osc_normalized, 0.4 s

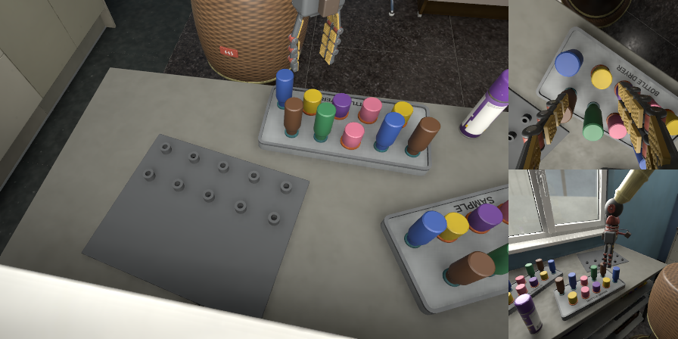R 345 288 200, 2 1 -100, -70 71 -1, 70. Base. Camera 932 406 711, -46 -22 -86, -37 93 -4

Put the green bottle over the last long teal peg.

[-0.120, -0.105, 0.055, 0.000, 0.000, 0.000, -0.06, 0.000, 0.000, 0.000]
